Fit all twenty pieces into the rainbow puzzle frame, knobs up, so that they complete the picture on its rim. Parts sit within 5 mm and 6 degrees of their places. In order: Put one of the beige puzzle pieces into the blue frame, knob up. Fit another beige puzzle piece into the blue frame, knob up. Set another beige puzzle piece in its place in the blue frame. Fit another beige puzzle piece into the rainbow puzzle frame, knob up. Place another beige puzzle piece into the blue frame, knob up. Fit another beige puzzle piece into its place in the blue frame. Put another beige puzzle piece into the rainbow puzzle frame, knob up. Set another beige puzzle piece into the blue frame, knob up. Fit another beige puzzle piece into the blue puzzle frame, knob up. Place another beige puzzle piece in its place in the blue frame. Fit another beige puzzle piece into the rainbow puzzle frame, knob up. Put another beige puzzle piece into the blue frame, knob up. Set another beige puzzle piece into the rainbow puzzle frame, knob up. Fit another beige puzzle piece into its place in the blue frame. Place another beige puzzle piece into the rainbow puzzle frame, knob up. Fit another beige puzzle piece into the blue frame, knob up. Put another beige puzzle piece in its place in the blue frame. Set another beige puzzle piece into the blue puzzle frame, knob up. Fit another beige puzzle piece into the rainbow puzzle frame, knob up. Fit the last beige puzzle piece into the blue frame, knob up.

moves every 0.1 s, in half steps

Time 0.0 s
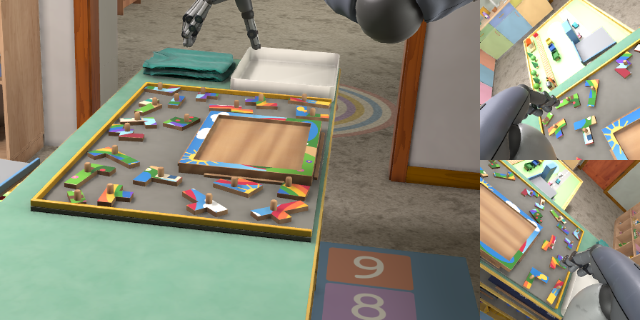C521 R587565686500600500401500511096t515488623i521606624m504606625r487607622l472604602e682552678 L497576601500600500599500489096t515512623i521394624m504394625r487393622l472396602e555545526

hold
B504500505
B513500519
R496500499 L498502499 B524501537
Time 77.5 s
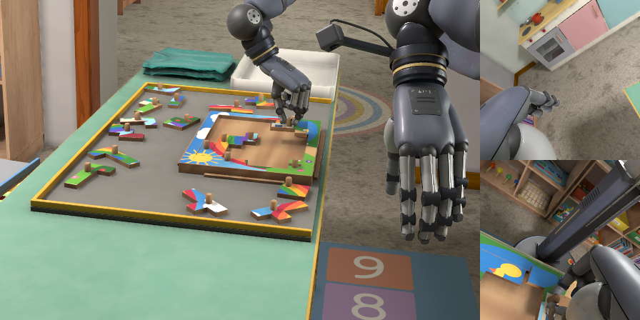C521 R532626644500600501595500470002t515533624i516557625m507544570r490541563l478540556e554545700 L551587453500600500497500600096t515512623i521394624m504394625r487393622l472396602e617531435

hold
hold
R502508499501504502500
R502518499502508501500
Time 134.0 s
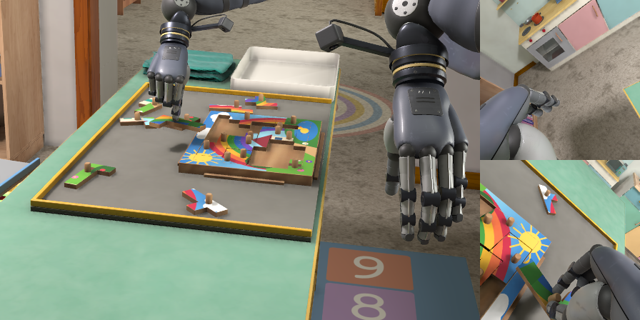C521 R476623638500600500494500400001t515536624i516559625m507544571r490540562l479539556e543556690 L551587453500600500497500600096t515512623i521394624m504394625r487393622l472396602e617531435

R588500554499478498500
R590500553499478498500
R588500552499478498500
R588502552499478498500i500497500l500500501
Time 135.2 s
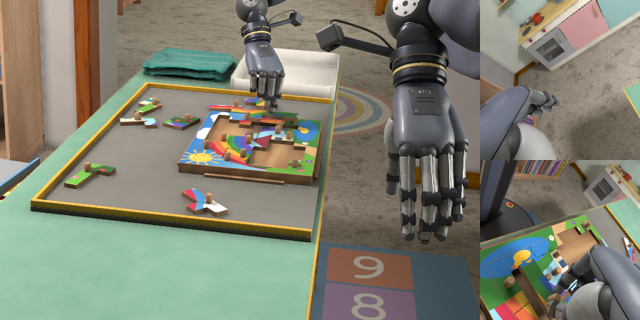C521 R522626666501600501532500405001t515535625i516559626m507544570r490540562l479539557e571532708 L551587453500600500497500600096t515512623i521394624m504394625r487393622l472396602e617531435

hold
hold
R500510500496498499500
R501518502491496498500
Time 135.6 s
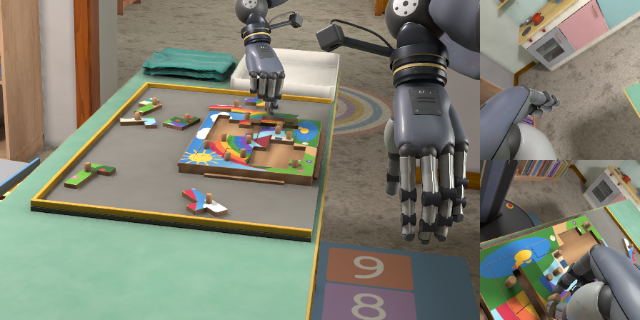C521 R523627666501600498533498406001t515535625i516559626m507544570r490540562l479539557e570533708 L551587453500600500497500600096t515512623i521394624m504394625r487393622l472396602e617531435

R501520502
R499516502
R500512500
R501510498
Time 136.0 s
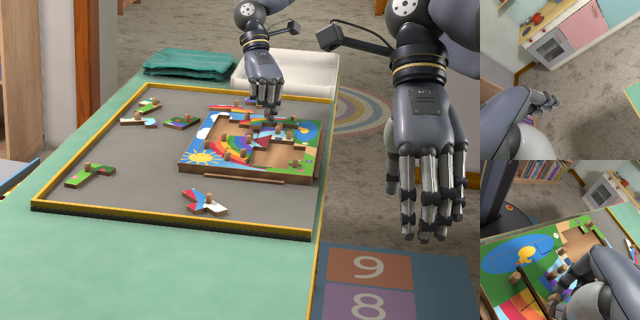C521 R523630666502600497534496406001t515535625i516559626m507544570r490540562l479539557e569535707 L551587453500600500497500600096t515512623i521394624m504394625r487393622l472396602e617531435

R500510500
R499510502
R499508502
R500506500
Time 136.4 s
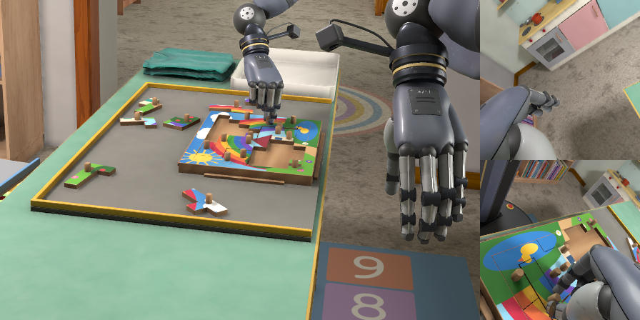C521 R522632666502600497534496406001t515535625i516559626m507544570r490540562l479539557e568537707 L551587453500600500497500600096t515512623i521394624m504394625r487393622l472396602e617531435

R500504500
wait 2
R500502500t500502499i500498499
Rt500499500i500500501
Rt500498500i500502500
R500498500t500497500i500503500
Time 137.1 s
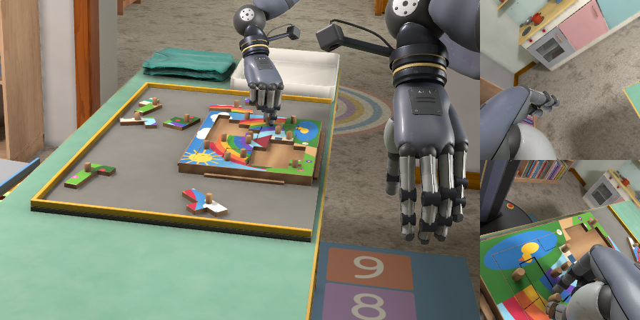C521 R522633666502600497534497406003t515534625i516560626m507544570r490540562l479539557e568537707 L551587453500600500497500600096t515512623i521394624m504394625r487393622l472396602e617531435

R500490500t500496500i499504499
R499480498t500492500i499507500m500500501r500500501l500500501
R494470500500504500500t500492500i499508500m500500502r500500502l500500502
R484464503500508500500i500505500
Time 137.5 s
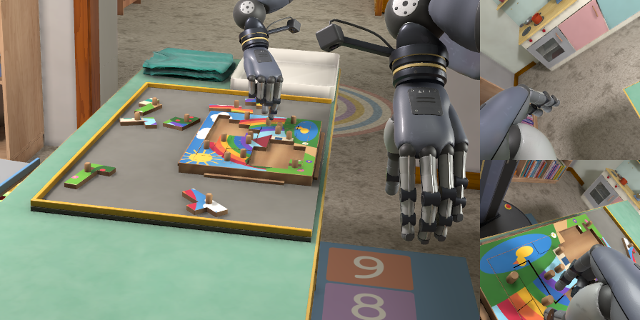C521 R521628666501600497532497405015t515526625i515568626m507544572r490540564l479539558e569535707 L551587453500600500497500600096t515512623i521394624m504394625r487393622l472396602e617531435

R462472505500514500500m499500502r500500502
R439484505500522500500r500500502
R419494507501532502500m500500502l500500501
R411498509502536501500
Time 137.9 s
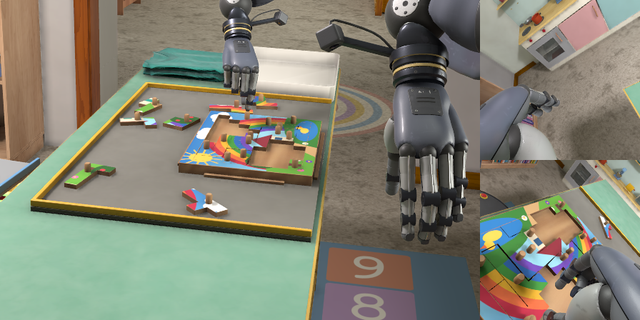C521 R507625667500600497513497401017t515524625i515569626m506544574r490540566l478539559e567538706 L551587453500600500497500600096t515512623i521394624m504394625r487393622l472396602e617531435

R407500508502538499500
R407500508502538499500e463534481
R405500509502538501500e463528479
R405500509502538501500e460530476
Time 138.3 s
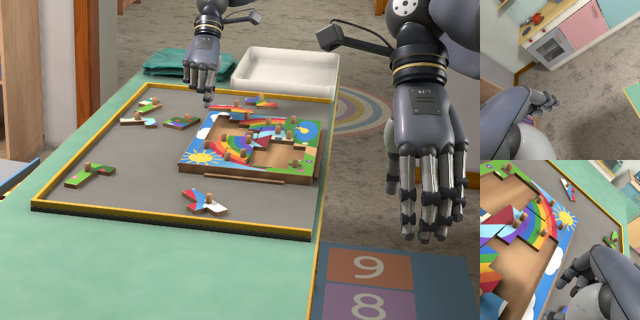C521 R486625669500600498484498401017t515524625i515569626m507544574r490540566l478539560e559545702 L551587453500600500497500600096t515512623i521394624m504394625r487393622l472396602e617531435

R405500509502538501500e457528473
R405500509501538502500
R405502509502538501500
R407508508502536501500
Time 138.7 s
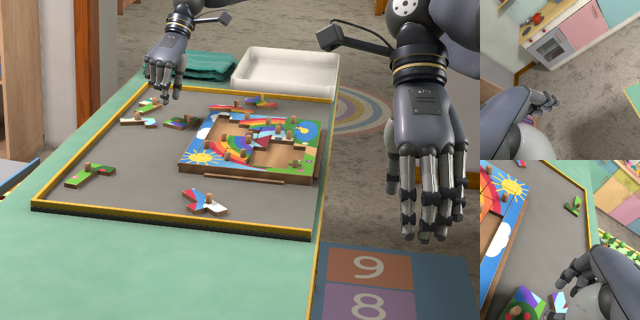C521 R465625671500600499457499410017t515524625i515569626m507544574r490540566l478539560e548552695 L551587453500600500497500600096t515512623i521394624m504394625r487393622l472396602e617531435

R412514506502534501500
R421522508502532501500
R443522506502524501500
R466518504502514501500
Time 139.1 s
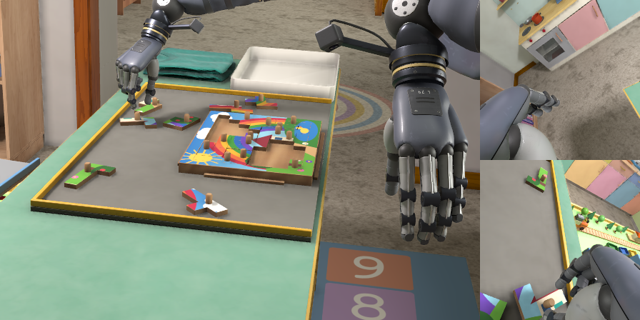C521 R450629672500600499439500421017t515524625i515569626m507544574r490540566l478539560e537557684 L551587453500600500497500600096t515512623i521394624m504394625r487393622l472396602e617531435

R484510503
R496504501
hold
hold
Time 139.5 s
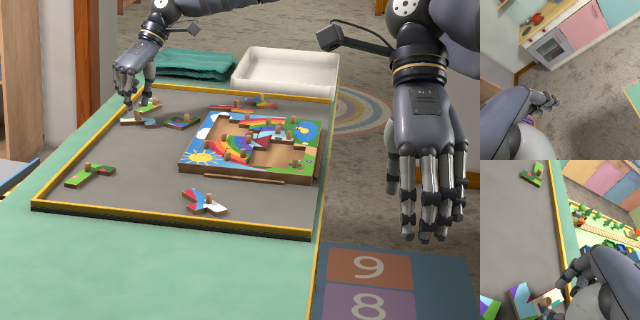C521 R449630673500600500438500422017t515524625i515569626m507544574r490540566l478539560e535558682 L551587453500600500497500600096t515512623i521394624m504394625r487393622l472396602e617531435

R500512500t500506500i500494500
R500524500t500507500i500493500
R499528498t500507499i500493499
R500522500t500506499i501492499
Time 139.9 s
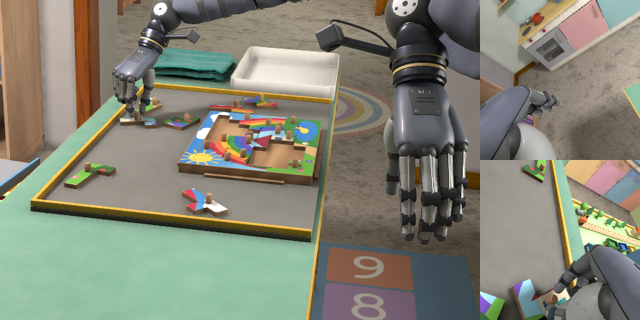C521 R449635672500600500438500421006t515531624i515562625m507544574r490540566l478539560e534560680 L551587453500600500497500600096t515512623i521394624m504394625r487393622l472396602e617531435

Rt500505500i501494500
R501502502
Rt500499500i500499500
Rt500502498i500496498m500500498r500500499l501500499
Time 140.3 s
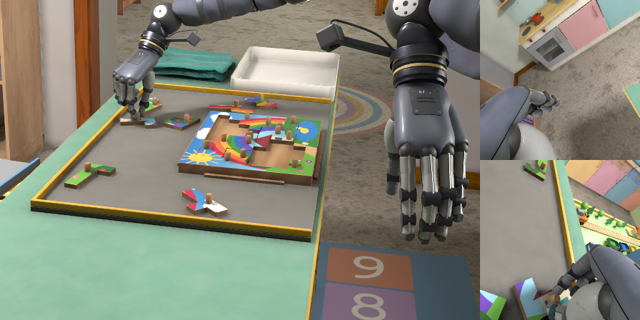C521 R449636673500600500438500421003t515533625i516558626m507544574r490540566l478539560e534561679 L551587453500600500497500600096t515512623i521394624m504394625r487393622l472396602e617531435

Rm500500497r500500497l501500497
Rt501506499i501495499m500500497
Rt500505500m500500497r500500497
R500490500i500496500r500501498l500501499
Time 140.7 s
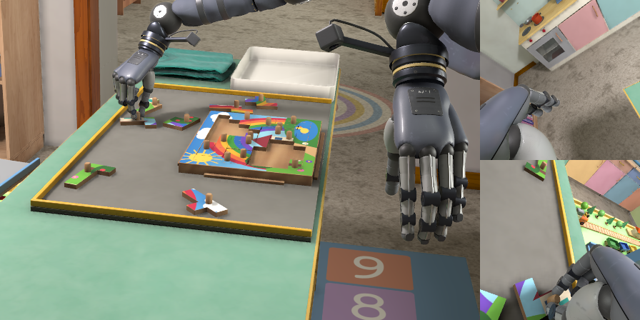C521 R449636673500600500438500421002t515534625i516557626m507544571r490540563l479539557e534561679 L551587453500600500497500600096t515512623i521394624m504394625r487393622l472396602e617531435

R502480499t500504499
R504466499500504500500e517476530
R507458496500508500500
R520454490500514500500i501496498
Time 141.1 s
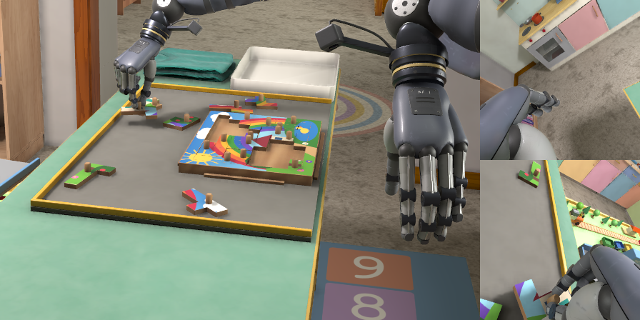C521 R450628672500600500435500424002t515534624i516557626m507544570r490541562l479540556e537557685 L551587453500600500497500600096t515512623i521394624m504394625r487393622l472396602e617531435

R532460482499522498500r500500501l500499500
R542472480498530499500t500503499
R547486476498536501500i500497499
R551496473500538500500
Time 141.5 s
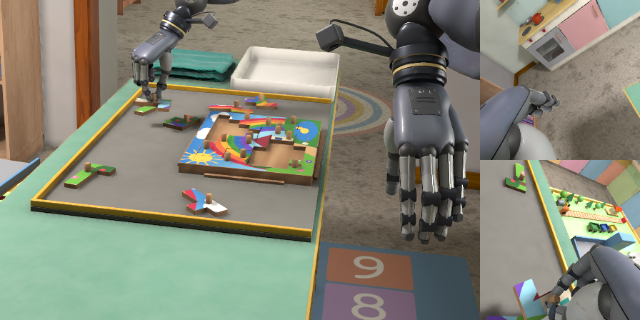C521 R460623668500600501419500442002t515534624i516557626m507544570r490541563l479539556e549549697 L551587453500600500497500600096t515512623i521394624m504394625r487393622l472396602e617531435

R550498471498536499500
R550498471498536499500
R550500471498538499500
R548500472498538499500
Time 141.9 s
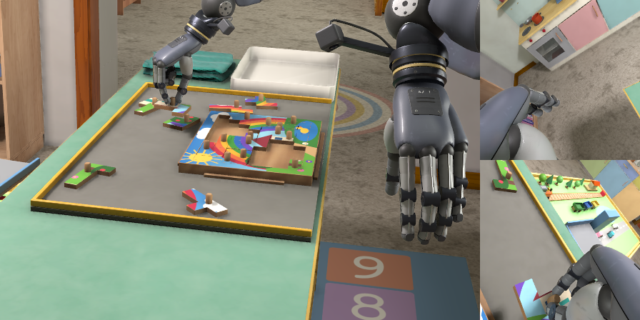C521 R471623661500600499406500466002t515534624i516557626m507544570r490541563l479539556e558542702 L551587453500600500497500600096t515512623i521394624m504394625r487393622l472396602e617531435

R549500474498538499500
R549500474499538498500m500500501
R547500474500538500500t501503499
R547500474498538501500
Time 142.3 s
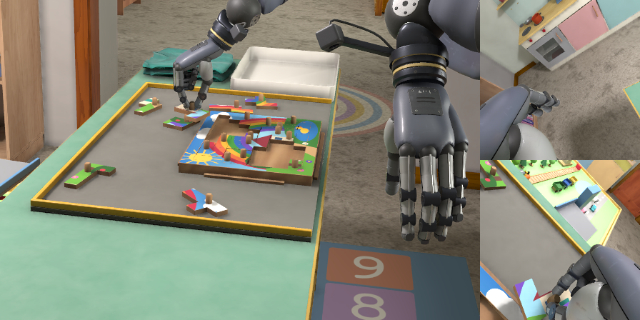C521 R481623655500600498400500493002t515534624i516557626m507544571r490541563l479539556e562540704 L551587453500600500497500600096t515512623i521394624m504394625r487393622l472396602e617531435

R547500474498538501500
R547498476500538500500
R549498475500536500500
R549500474498536501500
